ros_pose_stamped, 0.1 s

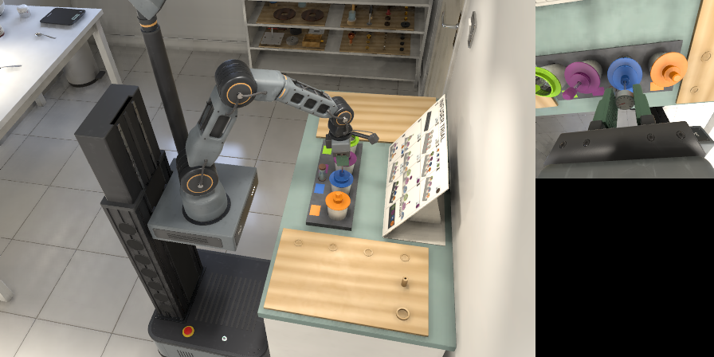R 471 206 176, 11 -2 -99, 9 -100 3, 27. Base. Camera 566 -885 1268, -21 65 -73, 97 23 -8
pose: {position: {x: 0.4711, y: 0.2063, z: 0.1762}, orientation: {x: 0.997, y: 0.047, z: 0.053, w: 0.011}}
gripper: {position: 0.0268}
base: {forward: 0.0000, left: 0.0000, turn_left: 0.000}

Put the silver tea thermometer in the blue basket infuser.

pose: {position: {x: 0.4703, y: 0.2058, z: 0.1511}, orientation: {x: 0.997, y: 0.047, z: 0.053, w: 0.011}}
gripper: {position: 0.0218}
base: {forward: -0.0002, left: 0.0000, turn_left: 0.000}
